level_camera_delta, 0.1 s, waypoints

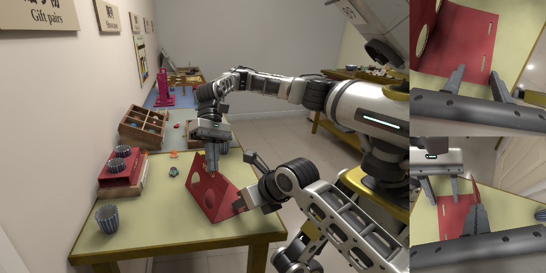R 10 316 467, 2 74 -67, -81 -38 -44, 2. L 94 411 443, -33 77 54, 88 4 47, 49. Base. Camera 1248, -1 44 90, 100 3 0

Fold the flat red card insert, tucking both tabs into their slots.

R497500498499499502498 L499513498500499497501 B500500500
